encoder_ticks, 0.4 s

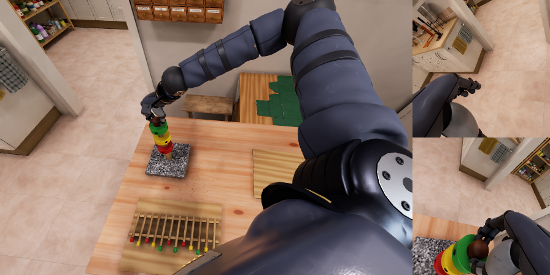R joints 106 42 -126 106 59 -37 60, 567 -151 287, 0 0 -100, 92 40 0, 26, tips 15 27 124, 24 68 125, 6 67 125, -10 40 65, -21 40 59. L joints 55 67 -19 112 70 -98 28, 496 384 507, 0 0 -100, -100 0 0, 96, tips 15 12 123, 21 -106 124, 4 -106 125, -13 -107 122, -28 -104 102. Torso joints 804. Base. Head -35 53. Camera 110 -43 767, 49 -35 -80, -58 -81 0
3251,2528,614,3257,2724,1630,2726,26,15,27,124,24,68,125,6,67,125,-10,40,65,-21,40,59,2674,2815,1827,3324,2845,934,2368,96,15,12,123,21,-106,124,4,-106,125,-13,-107,122,-28,-104,102,804,0,0,2048,1644,2653

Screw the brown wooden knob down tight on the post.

3198,2454,690,3277,2635,1308,3162,9,18,57,113,22,50,120,6,51,119,-10,40,61,-21,40,56,2668,2818,1828,3326,2845,939,2368,96,15,12,123,21,-106,124,4,-106,125,-13,-107,122,-28,-104,102,807,0,0,2048,1646,2654
